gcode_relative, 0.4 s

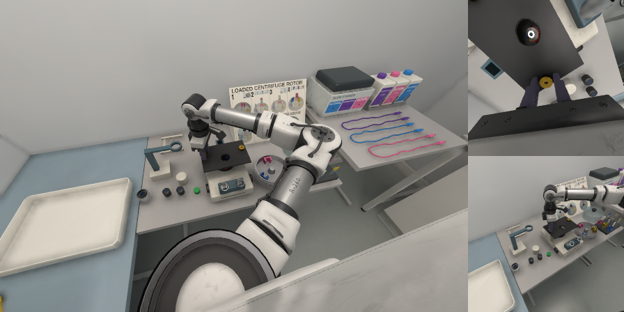R 700 -39 930, 0 0 -100, -90 44 0, 29. Base. Head -17 50. Camera 243 -23 1448, 61 -19 -77, -30 -95 0

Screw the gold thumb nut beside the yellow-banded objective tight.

G91 G1 X-0.1 Y0.0 Z-1.0 A0.0 B0.0 C18.5 S37.3
